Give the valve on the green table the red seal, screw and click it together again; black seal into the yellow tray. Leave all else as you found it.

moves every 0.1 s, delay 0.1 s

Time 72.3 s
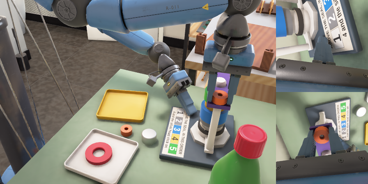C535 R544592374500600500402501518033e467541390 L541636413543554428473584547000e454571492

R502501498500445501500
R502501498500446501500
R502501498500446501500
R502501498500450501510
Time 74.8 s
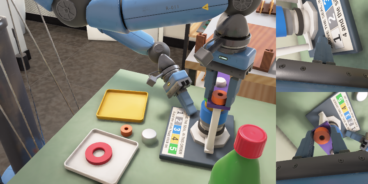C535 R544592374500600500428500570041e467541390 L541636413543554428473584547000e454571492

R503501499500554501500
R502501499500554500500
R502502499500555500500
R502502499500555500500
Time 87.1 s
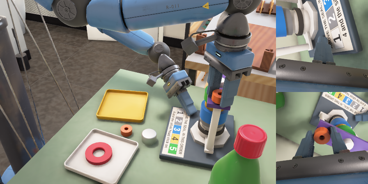C535 R544592374500600500482500598040e467541390 L541636413543554428473584547000e454571492

R503502499500552500500
R502502499500552500500
R502501499500552500500
R502502499500552500500
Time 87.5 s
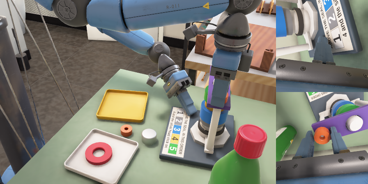C535 R544592374500600500558500581040e467541390 L541636413543554428473584547000e454571492

R503502499500552500500
R503502499500552501500
R503501499500552501500
R502502499500552500500
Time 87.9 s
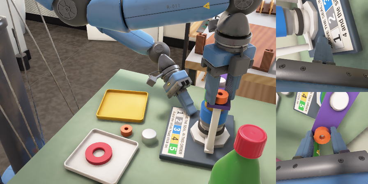C535 R544592374499600500599501515040e468541390 L541636413543554428472584547000e454571492

R502502499500552500500
R502502499500549500500
R503502499500530500500
R502502499500510500500
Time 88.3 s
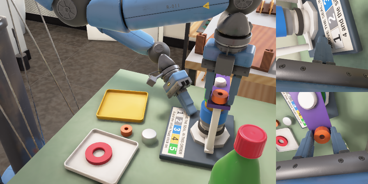C535 R544592374500600500587500451040e467541390 L541636413543554428473584547000e454571492

hold
R502502499500500501460
hold
hold
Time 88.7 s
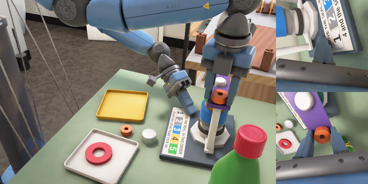C535 R544592374499600500586500449040e467541390 L541636413543554428473584547000e454571492

hold
hold
R502502500
hold
hold
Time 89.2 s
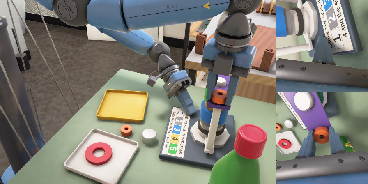C535 R544592374500600500586500450033e467541390 L541636413543554428473584547000e454571492

R502502500501477500500
R502502500501455500500
R502502500501448500500
R502502500501447500500
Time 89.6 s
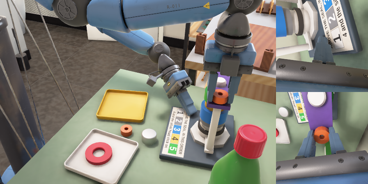C535 R544592374500600500600500491033e467541390 L541636413543554428472584547000e454571492

R502502500501447500500
R502502500501448500500
R501502500501448500500
R501502500501447500500
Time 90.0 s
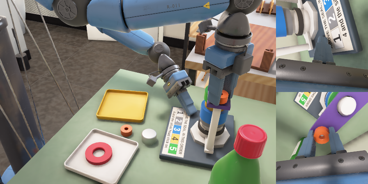C535 R545592374500600499576500565033e467541390 L541636413543554428472584547000e454571492

R501502500501447501500
R501502500501447501500
R501502499501447501500
R501502499501447501500
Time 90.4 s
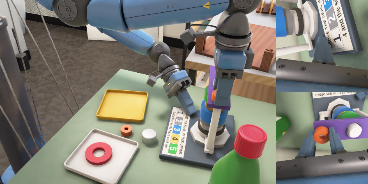C535 R545592374500600500496500600033e467541390 L541636413543554428473584547000e454571492

R501502499501447501500
R501502499501448501500
R501502499500448501500
R501502499500448501500
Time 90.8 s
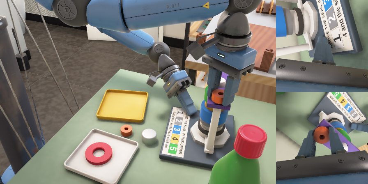C535 R545592374500600500425501566033e467541390 L541636413543554428473584547000e454571492

R501502499500448501500
R501502499500448501500
R501502498500448501500
R502502498500448501500
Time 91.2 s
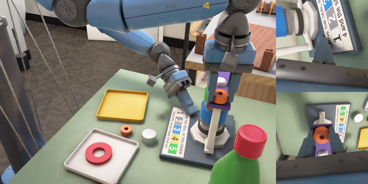C535 R544592374500600500400500502033e467541390 L541636413543554428473584547000e454571492

R502502498500448501500
R502502498500448500500
R502502498500448500500
R502502498500451501510
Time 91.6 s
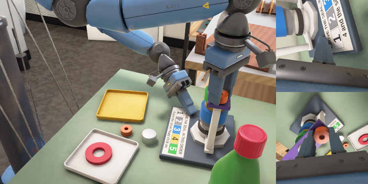C535 R544592374500600500429500429033e467541390 L541636413543554428473584547000e454571492

R502502499500470500507
hold
hold
hold
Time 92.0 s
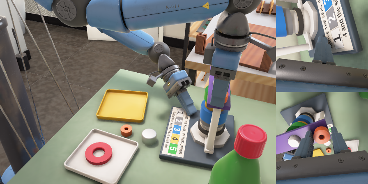C535 R544592374500600500459500409043e467541390 L541636413543554428473584547000e454571492

R503501499
hold
hold
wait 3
R502502499500523501500
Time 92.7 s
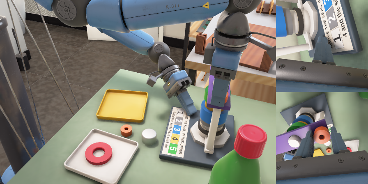C535 R544591374500600500459500409040e467541390 L541636413543554428473584547000e454571492

R502502499500546501500
R503502499500553500500
R503502499500554500500
R502502499500554501500
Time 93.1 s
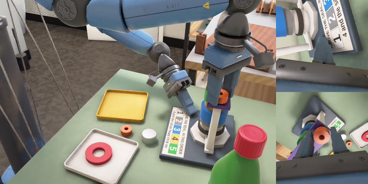C535 R544592374500600500407500462040e467541390 L541636413543554428473584547000e454571492

R502502499500555501500
R502502499500555500500
R502502499500554500500
R503501499500554501500
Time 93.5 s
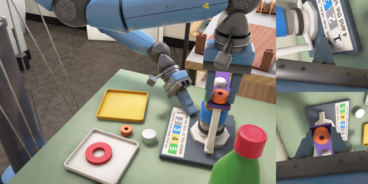C535 R544592374500600500410500544040e467541390 L541636413543554428473584547000e454571492

R503501499500554501500
R502502499500554500500
R502502499500555500500
R503502499500555501500
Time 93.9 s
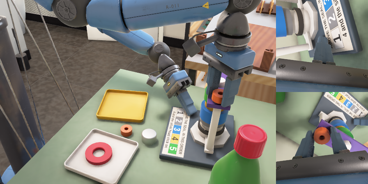C535 R544592374500600500463500593040e467541390 L541636413543554428473584547000e454571492

R503502499500554501500
R502502499500554500500
R502502499500554500500
R502502499500554500500
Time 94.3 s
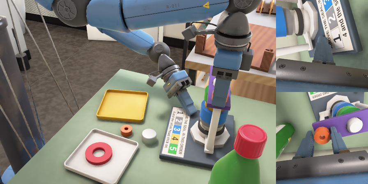C535 R544592374500600500553500585040e467541390 L541636413543554428473584547000e454571492

R503501499500555500500
R502502500500555501500
R502502500500554501500
R502502499500554500500
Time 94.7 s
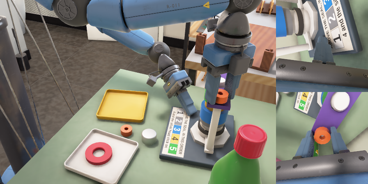C535 R544592374499600500599501517040e467541390 L541636413543554428472584547000e454571492

R503501499500554500500
R503502499500554500500
R503502499500554500500
R502502499500555500500
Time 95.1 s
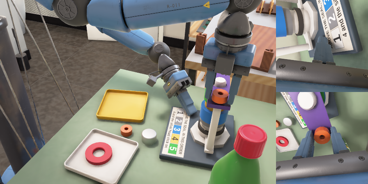C535 R544592374500600500579500439040e467541390 L541636413543554428473584547000e454571492

R502502499500555500500
R502502499500554500500
R502501499500550500500
R502501499500531501500
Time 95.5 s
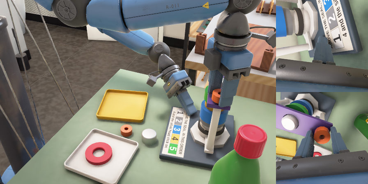C535 R544591374500600500510500400040e467541390 L541636413543554428473584547000e454571492

R503502499500511501500
hold
R502502499500500500460
hold
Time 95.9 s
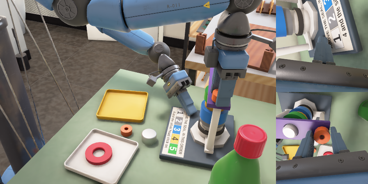C535 R544591374500600500500500400040e467541390 L541636413543554428473584547000e454571492

hold
hold
hold
hold
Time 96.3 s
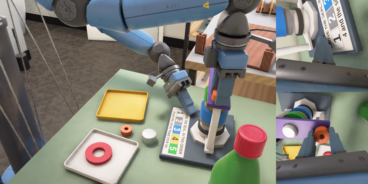C535 R544591374500600500500500400033e467541390 L541636413543554428473584547000e454571492

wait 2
R503502499500476500500
R503501499501453500500
R503501499501447500500
R503501499500446500500
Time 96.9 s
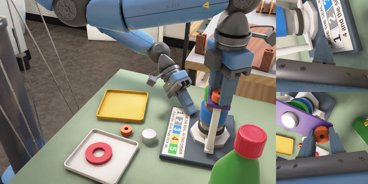C535 R544591374500600500553500415033e467541390 L541636413543554428473584547000e454571492

R503501500500445500500
R503501500501445500500
R502501500501446500500
R502500500500446500500
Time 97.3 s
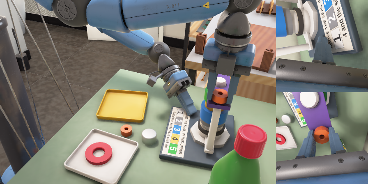C535 R544591373500600500598500482033e467541390 L541636413543554428472584547000e454571492

R502500500500445501500
R502500500501446501500
R501500500501446500500
R501500500500445500500
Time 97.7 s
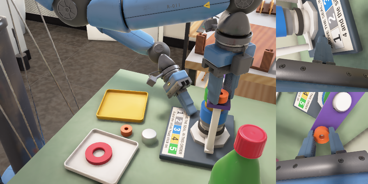C535 R545591374500600500579500561033e467541390 L541636413543554428472584547000e453571492

R501500500500445501500
R501500500500446501500
R501499500501446501500
R501499500500446501500
